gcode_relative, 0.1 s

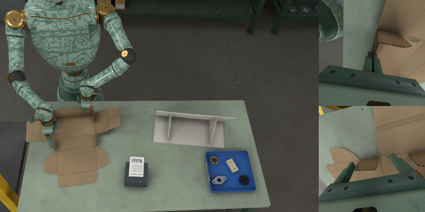R 574 -130 51, 23 0 -97, -97 0 -23, 104. L 403 51 56, 0 -21 -98, 100 0 0, 3. Base. Camera 1564 184 1699, -56 16 -81, 18 98 7

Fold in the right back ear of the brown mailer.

T1 G91 G1 X-6.7 Y-0.3 Z9.6 A0.0 B2.3 C0.0 S98.8
T2 G91 G1 X0.0 Y0.0 Z0.0 A0.0 B0.0 C0.0 S0.0
